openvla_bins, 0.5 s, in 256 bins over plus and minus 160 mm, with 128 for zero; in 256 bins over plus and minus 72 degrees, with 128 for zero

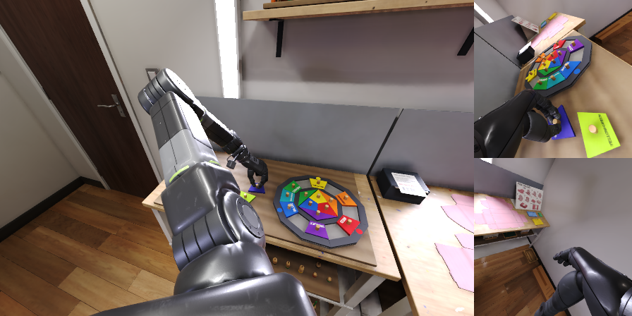R 367 252 -324, 5 81 59, 98 -15 12, 96, tips 15 -12 123, 21 106 124, 4 106 125, -13 107 122, -28 104 102. L 86 112 757, 5 81 59, -99 -5 16, 5, tips 15 -35 125, 24 -55 126, 6 -55 127, -10 -40 66, -22 -39 59. Base. Head 79 36. Camera 583, -5 -81 -59

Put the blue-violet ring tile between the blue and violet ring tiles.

128 128 128 128 128 128 255 128 128 128 128 128 128 128 128 128 128 128 128 128 128 128 129 117 118 128 129 128 0 128 127 127 128 126 128 128 127 127 128 127 126 129 128 127 128 128 128 128 128
